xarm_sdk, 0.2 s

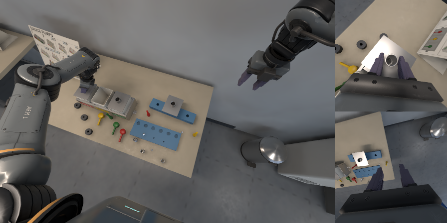R 570 -180 459, 1 0 -100, -2 -100 0, 46. L 455 675 153, -26 53 -81, 90 44 0, 40. Base. Head 19 69. Camera 213 18 867, 34 12 -93, 32 -95 0
right.set_servo_cartesian([569.9, -180.5, 459.3, -179.9, -0.3, -1.0])
right.set_gripper_position(412)
left.set_servo_cartesian([454.5, 674.6, 152.6, 179.9, -36.0, 116.4])
left.set_gripper_position(360)
base.move(0.0, 0.0, 0.0)
head.move(18.9, 68.6)

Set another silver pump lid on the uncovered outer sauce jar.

right.set_servo_cartesian([569.8, -180.4, 459.3, -179.9, -0.3, -1.0])
left.set_servo_cartesian([454.2, 674.5, 152.6, 179.8, -36.0, 116.4])
left.set_gripper_position(418)
base.move(-0.1, 0.2, 0.0)
head.move(18.9, 68.5)
